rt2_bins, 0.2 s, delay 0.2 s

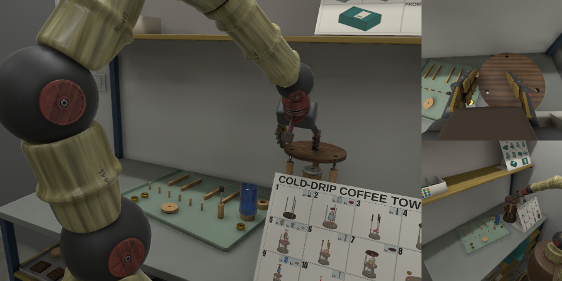R 584 -308 1131, 71 -14 -69, -23 -97 -4, 74. Base. Camera -361 -225 1397, 94 17 -28, 19 -98 2

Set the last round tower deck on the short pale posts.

0 128 128 125 129 128 128 128 128 128 128
